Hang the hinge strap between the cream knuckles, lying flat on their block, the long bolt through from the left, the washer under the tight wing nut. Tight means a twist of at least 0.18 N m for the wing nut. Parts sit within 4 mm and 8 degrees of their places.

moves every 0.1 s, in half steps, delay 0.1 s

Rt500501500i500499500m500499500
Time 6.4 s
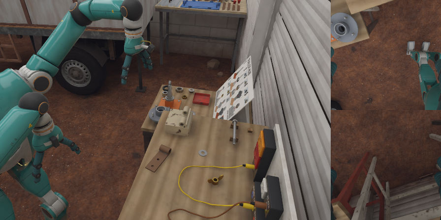C538 R407658384499600500554500584126t500425646i512574647m488574647e374621320 L468617461500600500445500416126t500575645i512426647m488426647e411574506

R500482500t500509500i500491500m500491500e500476500
R500454500t500512500i500488500m500488500e496438496
R500436500t500511500i500489500m500489500e489414495
R498432500t500508499i500490499m500490499e486410500
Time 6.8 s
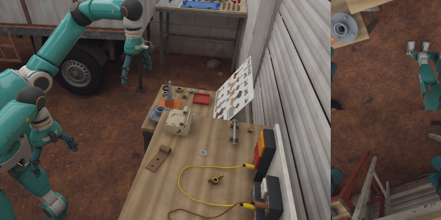C538 R407652384499600500555501584111t500435646i512563647m488563647e374615320 L468617461499600500445500416126t500575645i512426647m488426647e411574506

R500450502t500506500i500489500m500489500e488434503
R500478500t500506500i500489500m500489500
R500496500t500506500i500488500m500488500
R500500500t500507500i500489500m500489500
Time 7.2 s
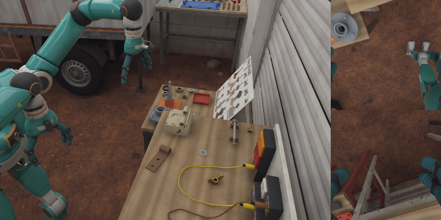C538 R407643384499600500555501584088t500444646i512549647m488549647e372601320 L468617461500600500445500416126t500575645i512426647m488426647e411574506

Rt500508500i500489500m500489500
Rt500508500i500488500m500488500
Rt500509500i500488500m500488500
Rt500509500i500488500m500488500
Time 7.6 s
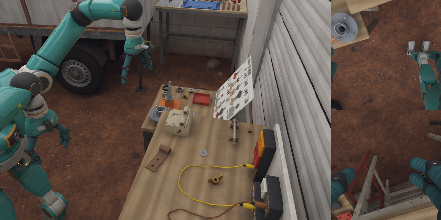C538 R407643384499600500555501584064t500453646i512535647m488535647e372601320 L468617461500600500445500416126t500575645i512426647m488426647e411574506

Rt500509500i500495500m500495500 B504501502
Rt500511500i500496500m500496500 B512505505
Rt500512500 B523509509
Rt500503499i500495499m500495499 B533513512
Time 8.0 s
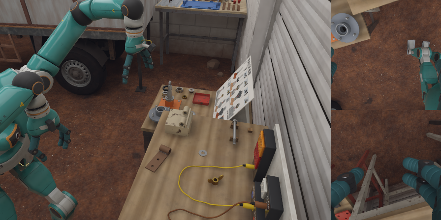C538 R412643384500600500553500585046t500466646i512529647m488529647e379601320 L472616462500600500446500416126t500575645i512426647m488426647e415574506

Rt500502500i500499500m500499500 B541516516
Rt500505499i500497499m500497499 B548519519
Rt500513497i500492498m500492498 B554521521
Rt500501500i500501500m500501500 B559523522
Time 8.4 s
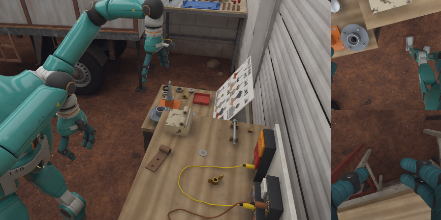C538 R436643385499600500549501587035t500473645i512525646m488525646e405601319 L491616466500600500451500413126t500575645i512426647m488426647e431574507

Rt500499501 B561524523
B561525524
B560524524
B557523523
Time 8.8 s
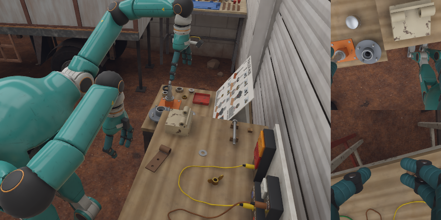C538 R463643387499600500543501590038t500472646i512527646m488527646e432601319 L514617471500600500457500410126t500575645i512426647m488426647e448574508

B553521521
B547519518
B539516515
B531512512
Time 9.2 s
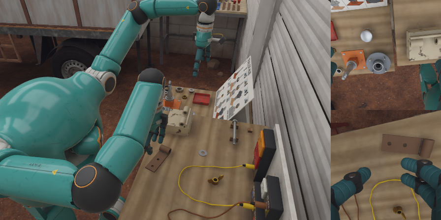C538 R491644392499600500537501593038t500472646i512527646m488527646e468601323 L536617479499600500463500407126t500575645i512426647m488426647e470574512

B521508509
B511504504
hold
hold
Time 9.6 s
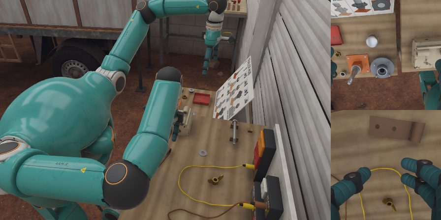C538 R498643393499600500535501593038t500472646i512527646m488527646e476601324 L541617481499600500464500407126t500575645i512426647m488426647e475574513

hold
hold
hold
hold
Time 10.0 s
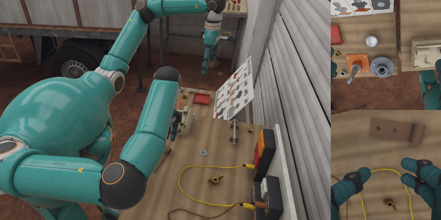C538 R497643393499600500536501593038t500472646i512527646m488527646e476602323 L540617481499600500464500407126t500575645i512426647m488426647e475574513

hold
R498502504500482500500e496484500 L503506494500492500500t500496500i500504500m500504500
R501506508500462500500e496484500 L511516487500482500500t500488500i500512500m500512500
R501510512502448500500e503502508 L516522480500474500500t500488500i500512500m500512500
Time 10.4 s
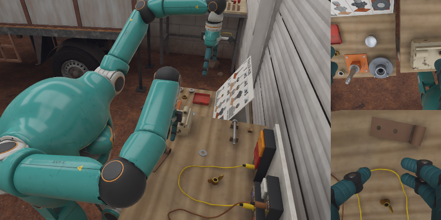C538 R497644394499600500527501596038t500472646i512527646m488527646e476600324 L541618480499600500468500405126t500573646i512429647m488429647e475574512

R500512514502436500500e507516507 L519526474500468500500t500490500i500511500m500511500
R500512514502432500500e507518509 L521526471500466500500t500493500i500511500m500511500
R500514514502430500500e507520509 L521528473500466500500t500494500i500511500m500511500e518494478
R500512516502430500500e507518511 L521526473500466498500t500495500i500511500m500511500e521502486
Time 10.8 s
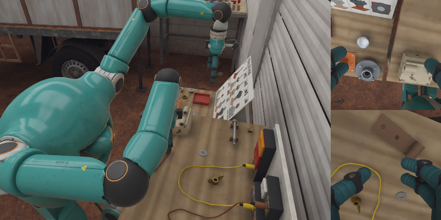C538 R497646397499600501473499596038t500472646i512527646m488527646e477603326 L546624474499600501495501400095t500558646i512446647m488446647e478570505

R500512516502432500500e508518513 L519528474498466498500t500494500i500511500m500511500e523508487
R502512516502432500500e506512513 L519526474498468500500t500493500i500511500m500511500e521506486
R502512516502430502500e501494512 L519526474500468500500t500492500i500511500m500511500e522506483
R500512516502430502500e502492514 L521526473500466500500t500491500i500512500m500512500e522508483
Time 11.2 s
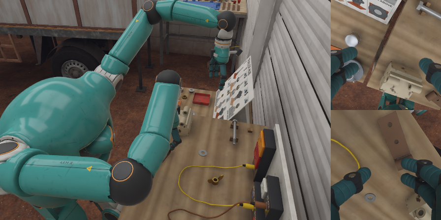C538 R497649401497600502428497569038t500472646i512527646m488527646e478605329 L550630468499600500520500402075t500551646i512459647m488459647e483571502

R500512516500430502500e506506515 L521528473500466498500t500491500i500512500m500512500e522510483
R500512516500430502500e508514519 L519528474500466498500t500491500i500512500m500512500e522510483
R500512516500430502500e506514519 L519528474500466500500t500491500i500513500m500513500e522510481
R500512516500430502500 L519526474498466500500t500489500i500506500m500506500e524510481
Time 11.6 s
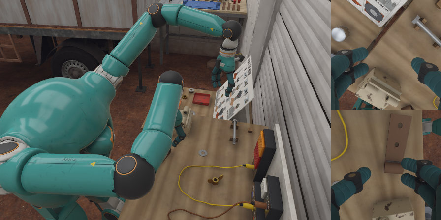C538 R497651404495600501405495530038t500472646i512527646m488527646e479606332 L554635463500600500542501409053t500541646i512471647m488471647e487573499

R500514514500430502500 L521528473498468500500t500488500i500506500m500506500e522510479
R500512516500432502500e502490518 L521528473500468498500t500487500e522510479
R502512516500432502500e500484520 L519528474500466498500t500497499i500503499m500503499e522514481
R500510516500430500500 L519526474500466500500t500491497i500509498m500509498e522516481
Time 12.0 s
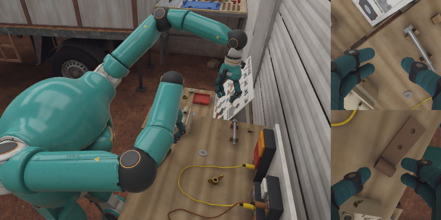C538 R497655407493600498404493472038t500472646i512527646m488527646e480606337 L559642457500600500566500425031t500527646i512478647m488478647e494576493

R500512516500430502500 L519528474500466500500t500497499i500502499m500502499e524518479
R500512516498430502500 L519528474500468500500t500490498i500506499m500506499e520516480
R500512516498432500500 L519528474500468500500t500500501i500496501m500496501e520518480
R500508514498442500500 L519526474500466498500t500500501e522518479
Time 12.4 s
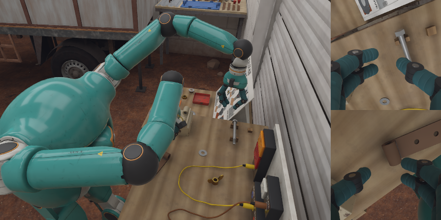C538 R497657411494600494431491428038t500472646i512527646m488527646e481608343 L563648451500600500583501444020t500520644i512483646m488483646e499580488

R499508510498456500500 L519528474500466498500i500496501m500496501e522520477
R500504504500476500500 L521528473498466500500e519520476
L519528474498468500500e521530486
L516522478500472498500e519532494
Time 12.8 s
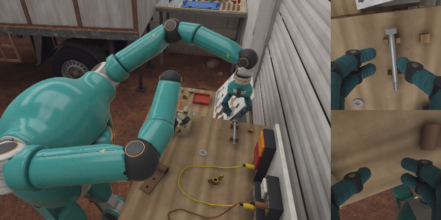C538 R497658412495600492448491415038t500472646i512527646m488527646e481609345 L567654445500600500594500467026t500522645i512480647m488480647e504585483

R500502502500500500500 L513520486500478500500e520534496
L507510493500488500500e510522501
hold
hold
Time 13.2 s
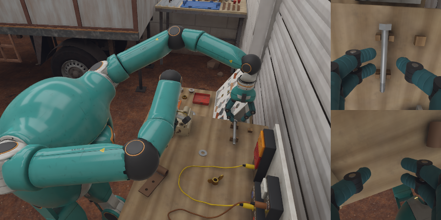C538 R497658412495600492448491415038t500472646i512527646m488527646e481609345 L569657443500600500597500477026t500522645i512480647m488480647e506590483

hold
R497494472500502500500 L497516492
R493490442500504500500 L495534489e506514501
R491490419500504500500e487478421 L495544489e511524505
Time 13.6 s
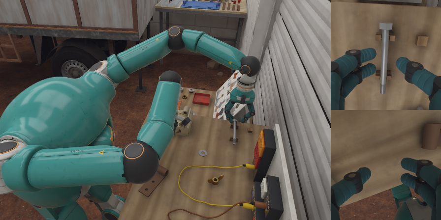C538 R496657408495600492447491416038t500471646i512527646m488527646e481609343 L569659442500600500597500477026t500522645i512480647m488480647e506590482

R489492407500504500500e480476410 L497546492e509524505
R488502415500506500500e479492418 L498538496e506518501
R491510435 L500522498e504510500
R496510464498502502500 L500514500e502508502
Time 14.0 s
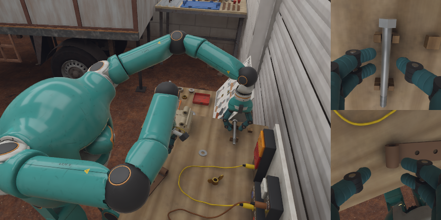C538 R494657389496600493444491418038t500472646i512527646m488527646e476606321 L568668441500600500597500477026t500522645i512480647m488480647e508595483

hold
hold
R500500502
hold
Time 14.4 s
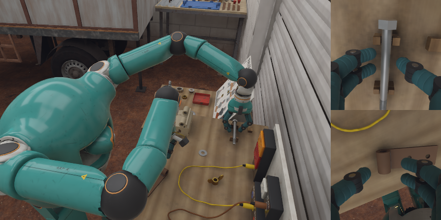C538 R494658387495600492444490418038t500472646i512527646m488527646e476606320 L568669441500600500597500477026t500522645i512480647m488480647e508595483

hold
R498518502 Lt500495500i500505500m500505500
R496536504
R496546504 Lt500495500i500505500m500505500
R496546504 Lt500495500i500505500m500505500
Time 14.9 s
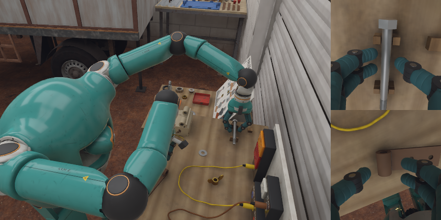C538 R493663388495600492444490418038t500472646i512527646m488527646e477610321 L568669441500600500597500477018t500518645i512483647m488483647e508595483

R498540502 Lt500495500i500505500m500505500
R500526500 Lt500495500i500505500m500505500
R500512500 Lt500495500i500505500m500505500
Lt500497499i500503499m500503499
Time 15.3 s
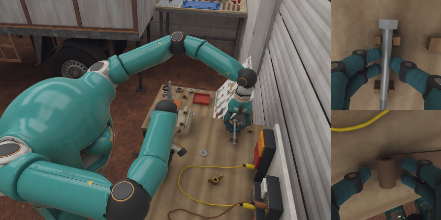C538 R493670388494600492444490418038t500472646i512527646m488527646e477614321 L568669441500600500597500477009t500514646i512487647m488487647e508595483

Lt500488494i500510495m500510495
Lt500480489i500516492m500516492
Rt500505500i500496500m500496500 L500498500t500478488i500517492m500517492
Rt500512500i500488500m500488500 L500492500i500517492m500518492
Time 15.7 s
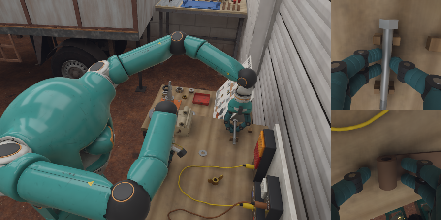C538 R493670388495600492444490418038t500472646i512527646m488527646e477614321 L568669441500600500597500477006t500512645i512489646m488489646e508595483

Rt500512500 L498484500
Rt500505500i500495500m500495500 L496468502
Rt500505497i500497498m500497498 L493454511
Rt500514493i500490496m500490496 L480452535
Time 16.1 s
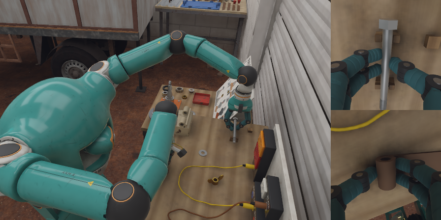C538 R493670388495600492444490418022t500480646i512520647m488520647e477614321 L567664441500600500597500477005t500512645i512489646m488489646e507593485

Rt500522489i500484493m500484493 L466460558
L456476573
Rt500521491i500483494m500483494 L453490578
R500500500 L451498578
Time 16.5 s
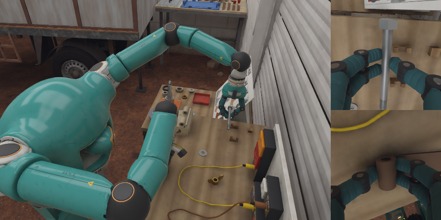C538 R493671388495600492444490418018t500483644i512519646m488519646e477614321 L560657454501600500597499477005t500511645i512489646m488489646e499590501

L451500578
L453500578
L453500578
L448500574
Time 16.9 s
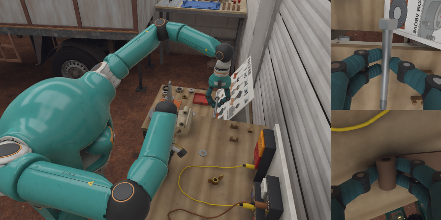C538 R493670388495600492444490418018t500483644i512519646m488519646e477614321 L549657471501600500597499477005t500511645i512489646m488489646e487594517

L444502571
L434504560e438536557
L429506548
L434508536
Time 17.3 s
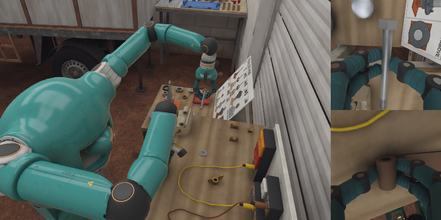C538 R493670388495600492444490418018t500483644i512519646m488519646e477614321 L535658486501600500597499477005t500511645i512489646m488489646e473602531

L446506522
L469504510500502502500
hold
L498500500
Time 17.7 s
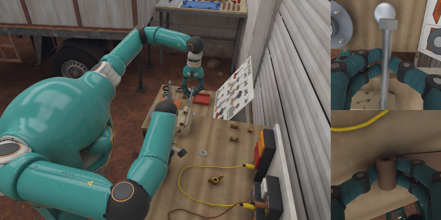C538 R493670388495600492444490418018t500483644i512519646m488519646e477614321 L526659490500600500597500476005t500511645i512489646m488489646e467606535

hold
R500498500 L500498500
R500494500
R500484500
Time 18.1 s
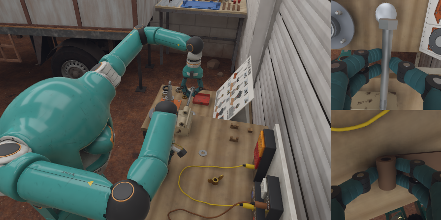C538 R493670388495600492444490418018t500483644i512519646m488519646e477614321 L526659490500600500597500476005t500511645i512489646m488489646e467606535

R500462500
R500442504500502500500
R504424522500520500500e501450522
R511420545500540500500t500519491i500481492m500481492e505446546
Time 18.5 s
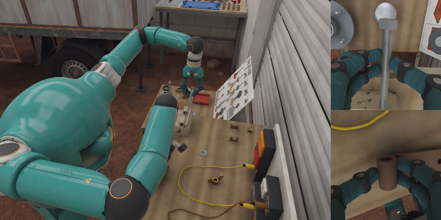C538 R493661389495600492442490419018t500484644i512519647m488520647e477607323 L526659490500600500597500476005t500511645i512489646m488489646e467606535

R520440572500550500500e510456571
R525464592500552502500e512470589
R527478600500554502500e511482599
R527480600502554500500e505484600
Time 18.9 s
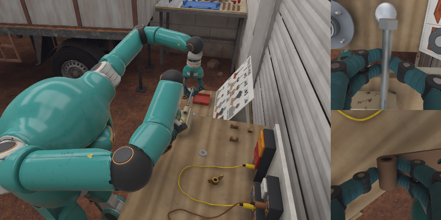C538 R498650406491599495416490446018t500484644i512519647m488519647e479600341 L526659490500600500597500476005t500511645i512489646m488489646e467606535

R527480600502554498500e498482603
R527480600500552500500e488484608
R527484600500552500500e481490613
R527484598500554500500e471496618
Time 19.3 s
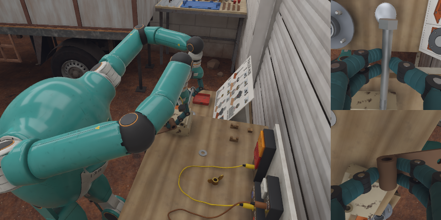C538 R504646428490599498402490484018t500484644i512519647m488519647e477597365 L526659490500600500597500476005t500511645i512489646m488489646e467606535

R524500590502554500500t500518492e466504609
R521518578502550498500
R516532555500530498500
R510536531
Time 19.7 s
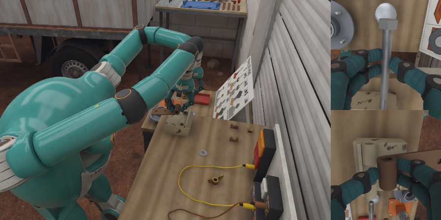C538 R509647446491600502403490521018t500484644i512519647m488519647e469600387 L526659490500600500597500476005t500511645i512489646m488489646e467606535

R506524513
R502508502502500500500
hold
hold
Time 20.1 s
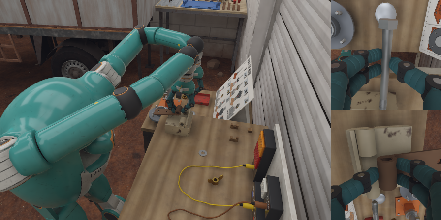C538 R510652449491600502403490523018t500484644i512519647m488519647e469602389 L526659490500600500597500476005t500511645i512489646m488489646e467606535

R500506502500500500500
R500514504
R498520504498500500500
R500524502
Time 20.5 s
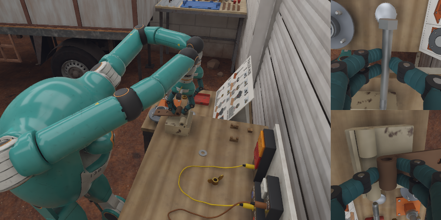C538 R510653449491600502403491523018t500484644i512519647m488519647e469603390 L526659490500600500597500476005t500511645i512489646m488489646e467606535

R500522500498500502500
R500516500
R498508500
hold
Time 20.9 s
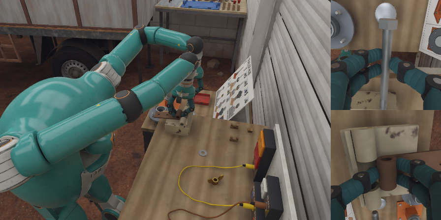C538 R510658450490599501403490523018t500483645i512519646m488519646e468606391 L526659490500600500597500476005t500511645i512489646m488489646e467606535

R500500500
hold
hold
R500500500500500498500t500515494i500486495m500486495
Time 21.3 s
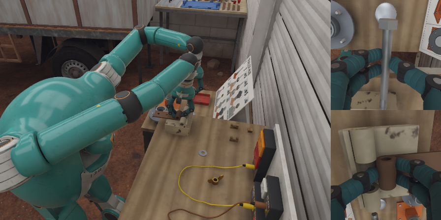C538 R510658450490599501403490523018t500483645i512518646m488519646e468606391 L526659490500600500597500476005t500511645i512489646m488489646e467606535

R500500500502500498500t500505499i500495499m500495499
R500498500502500498500t500499500i500501500m500501500
R498496500499500490500t500498500i500502500m500502500
R498494500496500482500t500497500i500503500m500503500
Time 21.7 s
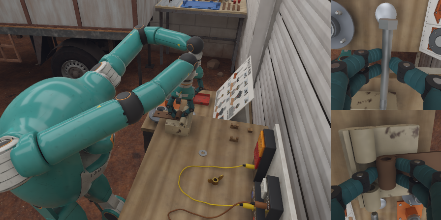C538 R510658450491600502403491523021t500481645i512519646m488519646e469606390 L526659490500600500597500476005t500511645i512489646m488489646e467606535

R496494500495500476500t500497500i500504500m500504500
R494494501495500470500t500496500i500503500m500503500e507464475
R494492503492500469500
R494492503492500469500t500497500i500501500m500501500
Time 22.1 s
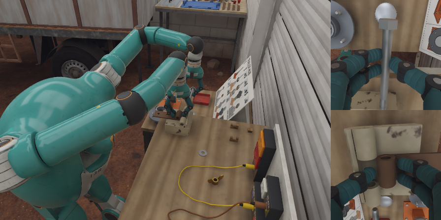C538 R509657450512599497403512523029t500477645i512523646m488523646e471598383 L526659490500600500597500476005t500511645i512489646m488489646e467606535

R494494503493500471500i500501500
R496494500495500474500
R502498500496500486500
R506500497
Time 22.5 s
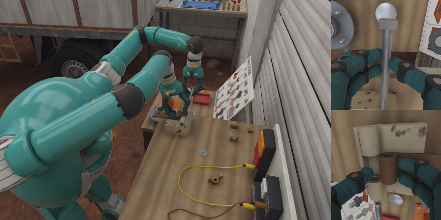C538 R509656450532595493408533522032t500475645i512524646m488524646e470594382 L526659490500600500597500476005t500511645i512489646m488489646e467606535

R510500497
R512500497500500500500
R512500497 Lt500480490i500518492m500519491
R512500497
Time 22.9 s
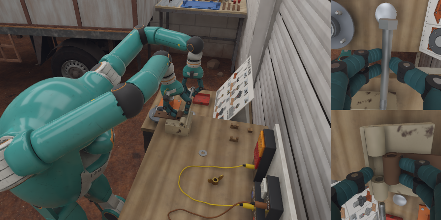C538 R511656449532594492408533522032t500475645i512525646m488525646e470595382 L526659490500600500597500476005t500511645i512489646m488489646e467606535

R512500497
R510500499
R510500499
R512500497
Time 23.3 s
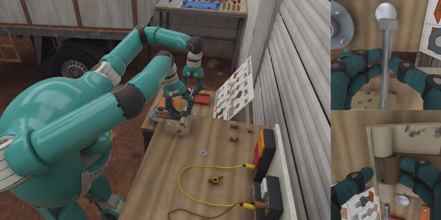C538 R513656449532594492408533522033t500475645i512525646m488525646e470595383 L526659490500600500597500476005t500512645i512489646m488489646e467606535

R512500497
R512500497
R512500497
R512500497
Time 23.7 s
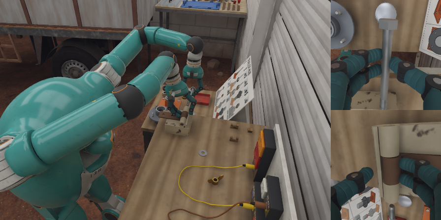C538 R516656448532594492408533522033t500475645i512525646m488525646e471596383 L526659490500600500597500476005t500512645i512489646m488489646e467606535

R512500497
R514500496i500498500m500498500
R502500500500500500500i500496500
R498502500m500495500
